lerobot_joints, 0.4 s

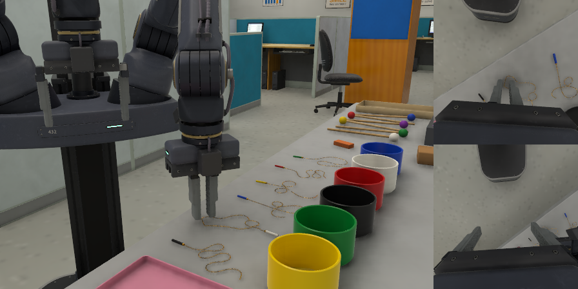R joints -37 42 -9 94 -14 55 38, 445 -3 174, 0 0 -100, 0 100 0, 110. L joints -7 58 -7 81 -21 44 20, 554 161 23, 0 0 -100, -2 100 0, 14. Torso joints 542. Camera 1129 -16 320, -90 32 -29, 33 94 -1
{"right_j1.pos": -36.7, "right_j2.pos": 41.8, "right_j3.pos": -9.4, "right_j4.pos": 94.0, "right_j5.pos": -13.7, "right_j6.pos": 55.3, "right_j7.pos": 38.0, "right_grip.pos": 100, "left_j1.pos": -7.1, "left_j2.pos": 58.3, "left_j3.pos": -7.1, "left_j4.pos": 80.9, "left_j5.pos": -20.5, "left_j6.pos": 43.8, "left_j7.pos": 19.6, "left_grip.pos": 13, "t1.pos": 541.8}

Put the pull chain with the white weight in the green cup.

{"right_j1.pos": -36.7, "right_j2.pos": 41.8, "right_j3.pos": -9.4, "right_j4.pos": 94.0, "right_j5.pos": -13.7, "right_j6.pos": 55.3, "right_j7.pos": 38.0, "right_grip.pos": 100, "left_j1.pos": -8.9, "left_j2.pos": 58.6, "left_j3.pos": -11.0, "left_j4.pos": 79.0, "left_j5.pos": -15.3, "left_j6.pos": 44.8, "left_j7.pos": 33.1, "left_grip.pos": 13, "t1.pos": 541.8}
